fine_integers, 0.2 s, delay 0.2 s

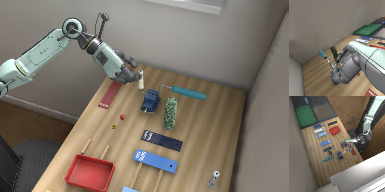R 622 59 178, 74 16 -66, 21 -98 0, 16, tips 22 32 129, 23 81 130, 8 52 89, -13 48 79. Base. Camera 611 -632 859, 3 64 -76, 100 -6 -1
62167,5870,17791,-27659,-2902,-12582,1622,2230,3151,12869,2285,8128,13034,771,5238,8909,-1338,4839,7946,0,0,0

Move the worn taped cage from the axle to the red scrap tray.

63895,6197,15886,-27625,-2870,-12606,1647,2204,3083,12866,2264,8150,13031,794,5235,8917,-1342,4875,7908,-10,0,1
